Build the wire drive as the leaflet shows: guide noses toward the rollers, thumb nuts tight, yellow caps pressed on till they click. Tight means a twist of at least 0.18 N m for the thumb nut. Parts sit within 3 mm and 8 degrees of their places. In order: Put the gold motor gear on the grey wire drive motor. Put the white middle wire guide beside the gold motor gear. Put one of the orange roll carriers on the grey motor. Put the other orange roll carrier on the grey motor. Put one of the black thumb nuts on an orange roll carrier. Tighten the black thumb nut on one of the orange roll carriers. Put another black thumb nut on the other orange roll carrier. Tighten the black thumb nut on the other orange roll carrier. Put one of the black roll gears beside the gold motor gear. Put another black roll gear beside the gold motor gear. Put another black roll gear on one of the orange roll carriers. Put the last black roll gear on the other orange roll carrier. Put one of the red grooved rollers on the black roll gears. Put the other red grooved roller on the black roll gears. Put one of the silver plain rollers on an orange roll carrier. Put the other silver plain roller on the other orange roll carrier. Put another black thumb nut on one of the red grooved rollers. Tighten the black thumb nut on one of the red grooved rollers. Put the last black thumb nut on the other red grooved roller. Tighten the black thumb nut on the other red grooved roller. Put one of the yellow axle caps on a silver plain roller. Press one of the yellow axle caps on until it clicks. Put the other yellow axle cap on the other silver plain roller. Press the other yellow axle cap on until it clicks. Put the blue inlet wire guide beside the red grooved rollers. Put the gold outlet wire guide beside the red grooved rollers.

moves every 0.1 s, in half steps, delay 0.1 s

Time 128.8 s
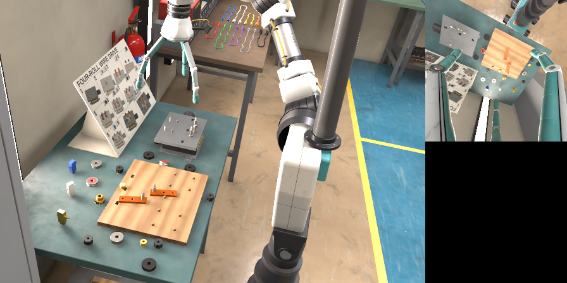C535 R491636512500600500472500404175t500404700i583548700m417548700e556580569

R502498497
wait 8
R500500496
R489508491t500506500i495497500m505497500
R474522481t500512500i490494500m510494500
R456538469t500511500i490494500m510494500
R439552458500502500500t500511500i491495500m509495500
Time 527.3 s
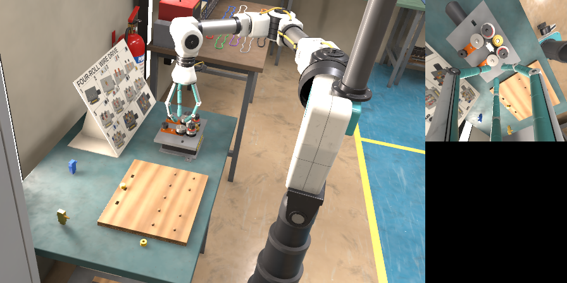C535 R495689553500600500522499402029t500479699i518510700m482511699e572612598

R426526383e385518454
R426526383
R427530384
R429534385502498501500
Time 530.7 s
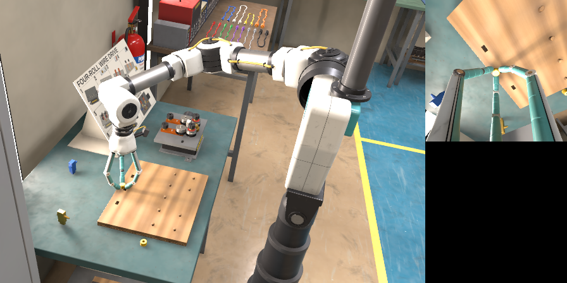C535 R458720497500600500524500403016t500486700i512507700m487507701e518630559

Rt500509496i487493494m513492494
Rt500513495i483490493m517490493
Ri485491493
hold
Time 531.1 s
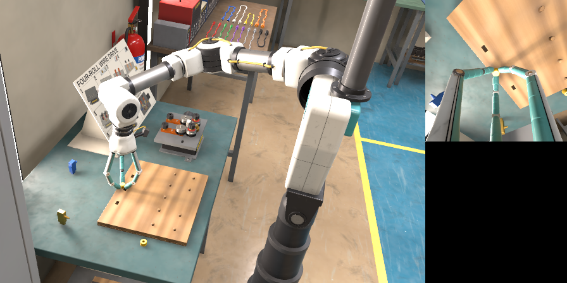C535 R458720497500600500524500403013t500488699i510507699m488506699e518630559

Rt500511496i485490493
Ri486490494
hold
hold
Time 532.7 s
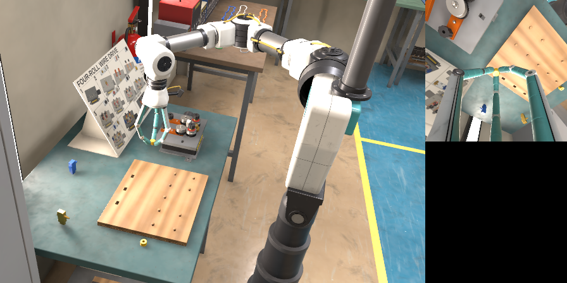C535 R478696529499600500493500400012t500488699i510506699m488507699e544617586

R578468615499530497500e622476555
R576478614501528498500
R572494606501526498500
R563508591500522500500
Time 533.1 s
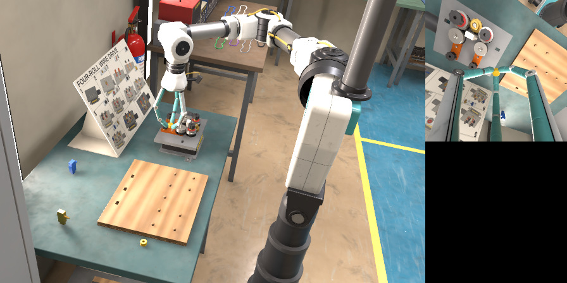C535 R491691549499600500477500403012t500488699i510506699m488507699e564613595

R546522565500518500500
R531530541
R516524520501506498500
R506514506
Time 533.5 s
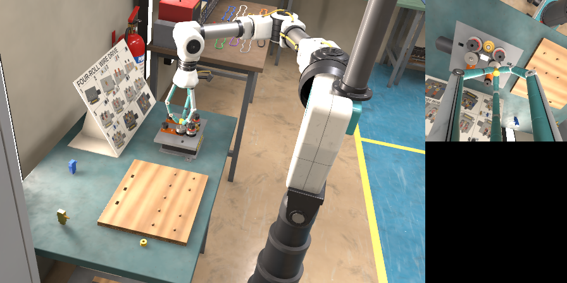C535 R499695560499600500467499406012t500488699i510506699m488507699e578614599

hold
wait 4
R499498497
R499502497
R499506497
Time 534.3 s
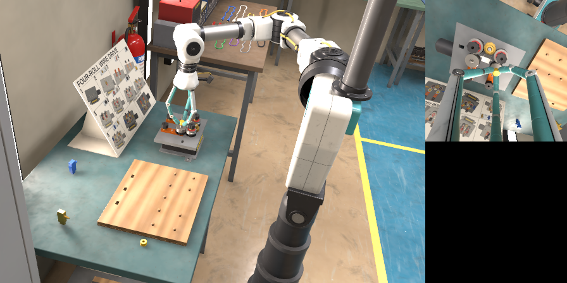C535 R499696560500600500467500406012t500488699i510506699m488507699e578614599

R501510498
R501510498
R502510497
R502508497
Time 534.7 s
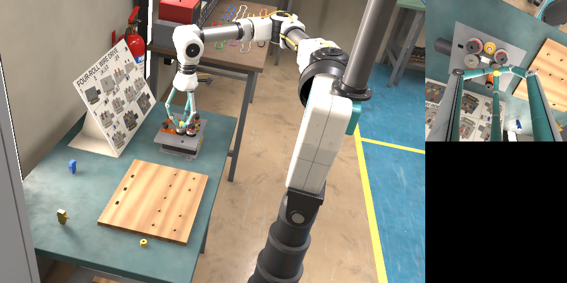C535 R498698560500600500467500406012t500488699i510506699m488507699e578614599

R502506497
hold
hold
hold
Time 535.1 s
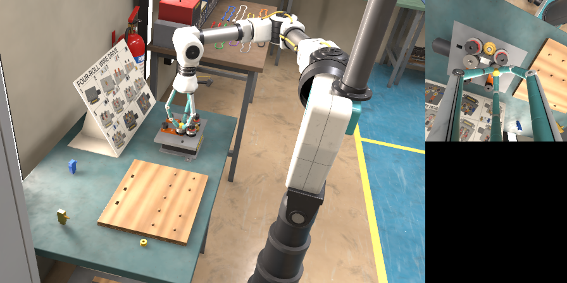C535 R498699560500600500467500406012t500488699i510506699m489507699e578615599

Rt500505498i492495497m509495497
Rt500501500i500500501m500500501
Rt500499500i501500500m499501500
Rt500499500i501501500m499501500
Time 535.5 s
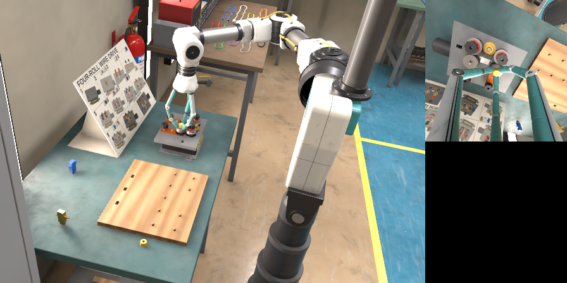C535 R498699560500600500467500406015t500487699i511507700m487507700e578615599

Rt500498499i502501499m499501499
Rt500497500i502501500m498501500
Ri502501500m498501500
Ri502501500
Ri502501500
Rt500499501
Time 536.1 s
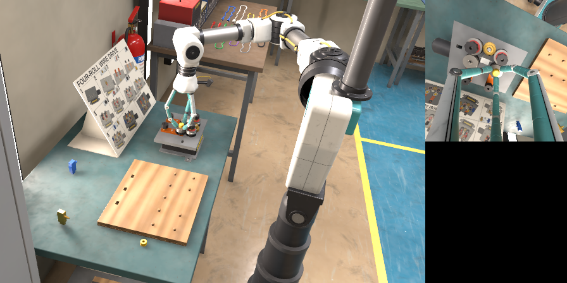C535 R499700560500600500467500406023t500483699i515509699m484509700e578615599

R501494498i501500500
R501486498t500499500
R499480497
R499474497
R499476497
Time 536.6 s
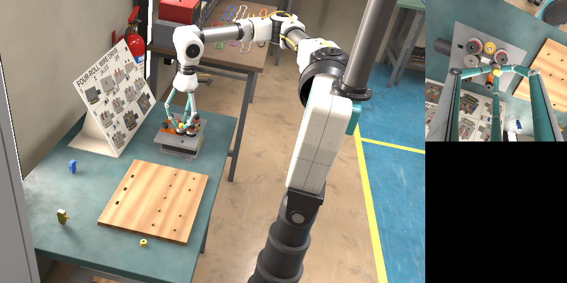C535 R498698560500600500467500406024t500482699i516509699m484509700e578615599

hold
hold
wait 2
Rt500504500i496497500m505497500
hold
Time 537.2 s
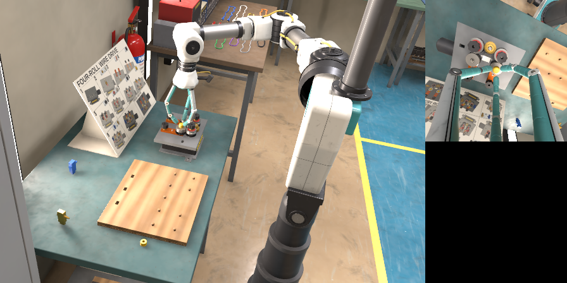C535 R498695560500600500467500406024t500482699i516509699m484509700e578614599

Rt500504500i496498500m505497500
Rt500504500i496498500m505497500
Rt500504500i496498500m505497500
Rt500504500i496498500m505497500
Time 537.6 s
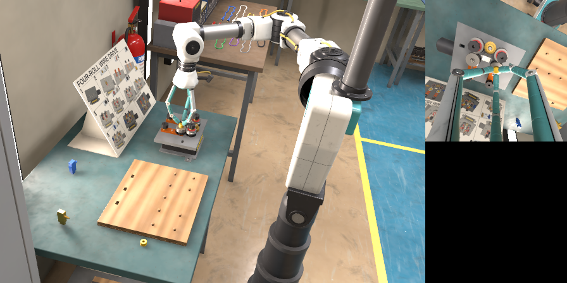C535 R498696560500600500467500406011t500487699i511506699m491505700e578614599

Rt500504500i496498500m505497500
Rt500504500i496498500
Rt500504500i496497500
Rt500505500i496497500
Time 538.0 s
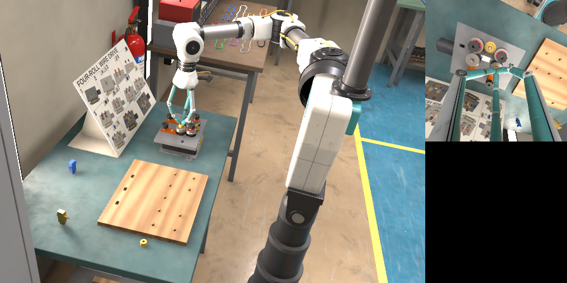C535 R498696560500600500467500406000t500493700i506504700m495502700e578614599

Rt500502499i496498498m505497498
Rt500505498i492496497m508495497
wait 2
R501500498502500501500
R501504498
R501508498
R502510497m508496497
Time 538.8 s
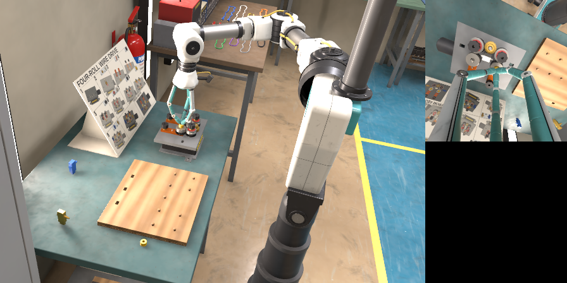C535 R498696561500600500467500406000t500494700i505503700m496502700e578614599

R502514497t500505498
R501518498i493497497m507496497
R501522498m507497497
R503522499
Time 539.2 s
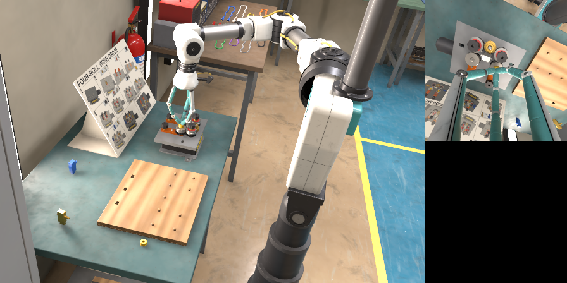C535 R498696560499600501467500406000t500493699i505502700m496501700e578614599

R503526499t500507498i491496497m510495497
R503528499t500509498i490495497m512494497
Ri489495497
R501500498
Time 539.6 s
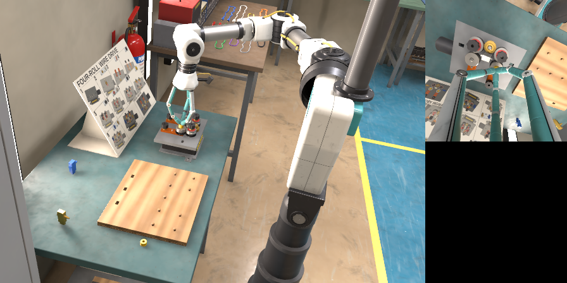C535 R498697560499600501467500406000t500493699i505501699m496501699e578614599

Rt500509497
Rm512494496
Rm511495496
R504502498t500510497i487494495m512494495
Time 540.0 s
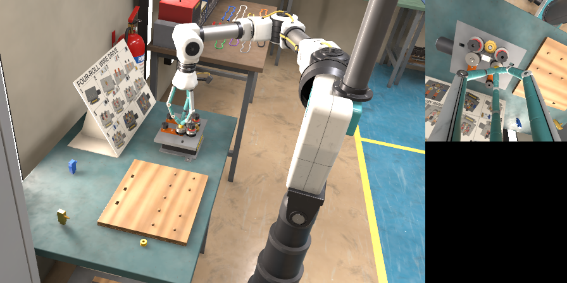C535 R498696561499600500467500406000t500494700i506502700m497501700e577614599

Rt500511496i486493494m513493494
R504498498t500512495i484492493m515492493
R504492498t500504498i493497497m506497497
R504488498i494497498
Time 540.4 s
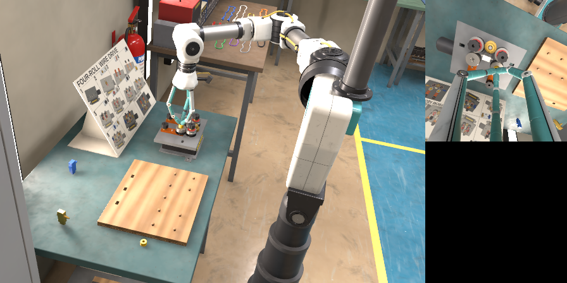C535 R498696561499600501467500406000t500494699i505502700m496502700e578614599

hold
hold
hold
hold
R499496476500494500500t500504499m506497498
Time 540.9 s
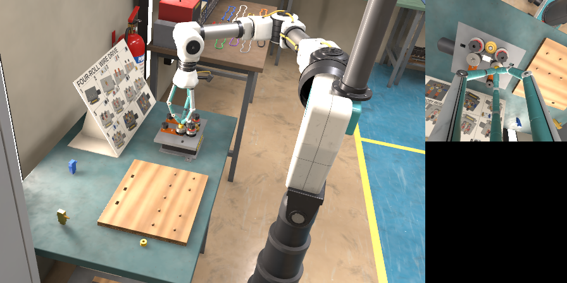C535 R498695561500600501467500406000t500494699i505502700m496502700e578614599

R494494453500486500500t500499499i499499498m501500498
R490496420500462500500t500490500i508505499m491505499
R486500393500434500500t500485500i514508500m485509500
R484504373500410500500t500487501
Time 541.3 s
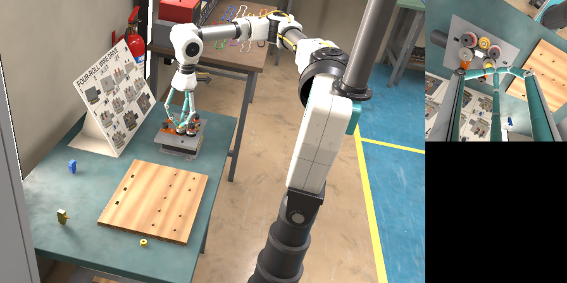C535 R497695553499600500478500402011t500487699i510505699m491505699e574614598

R483506360500398500500e408510469
R482508355500394500500t500499500e397510460
R480510354502392501500e393510452
R482514355500392500500i499500500m501499500e391512444
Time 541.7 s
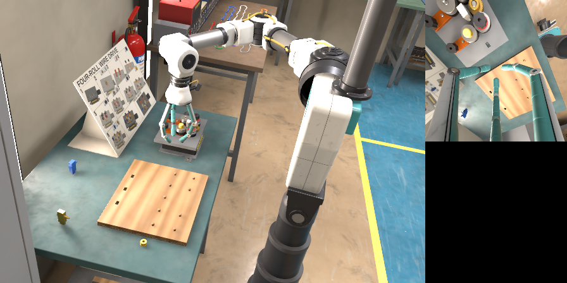C535 R493696528500600500541501409032t500478699i519510700m481511700e554617591

R482514355500390500500e393512438
R482516355500390500500e396512433
R482516355499390502500
R482518355499392502500
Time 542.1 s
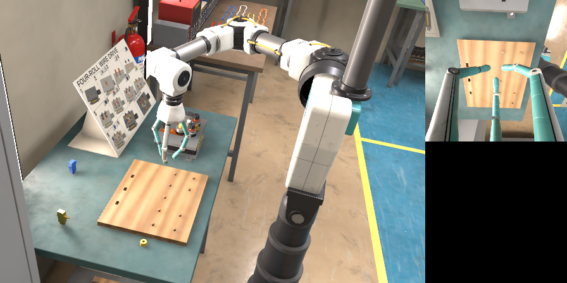C535 R490699504499600500587501451030t500478699i519510700m482511700e535618579

R482520355500392500500
R482522355500392500500
R482524355500390500500
R484526356500390500500
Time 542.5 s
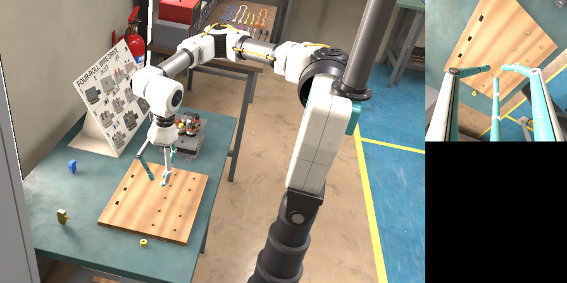C535 R487703484500600500600500502030t500478699i519510700m482511700e523621567

R483530358499390502500
R483534358499392502500
R482538362499394502500
R485544376500400500500
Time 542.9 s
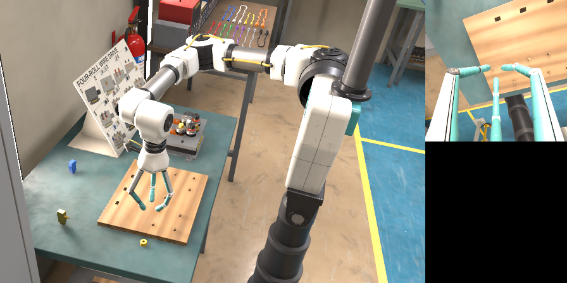C535 R483708461500600500580500560030t500478699i519510700m482511700e510623547

R487548394500412500500
R492548421499438502500
R495542449499464502500
R499528473
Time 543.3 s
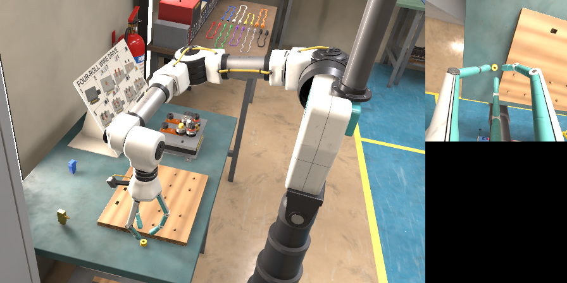C535 R481716444500600501545499590030t500478699i519510700m482511700e503627529

R500514488
R500504496
hold
hold
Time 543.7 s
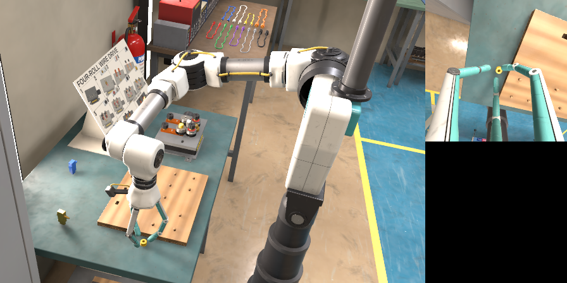C535 R481719442500600500541500591030t500478699i519510700m482511700e503629526

hold
R501506498
R501514498
R500522500500502500500
R501524498
R501522498
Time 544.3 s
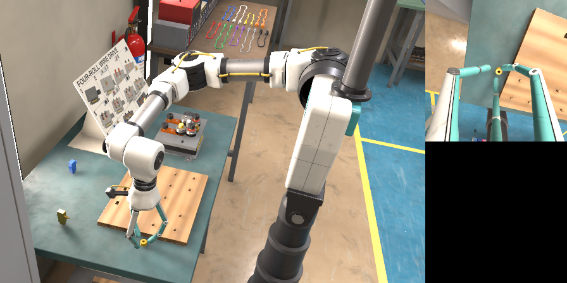C535 R481721442500600500541500591030t500478699i519510700m482511700e503630526

R502518497
hold
R501504498
hold
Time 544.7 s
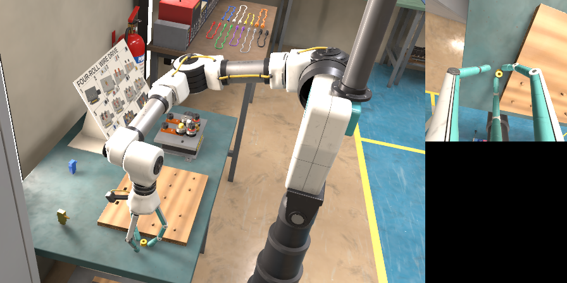C535 R481724442500600500542500591030t500478699i519510700m482511700e504632526

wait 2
Rt500502500i497499500m503498500
Rt500505500i495498500m505497500
Ri496498500
Rt500501500i499499500
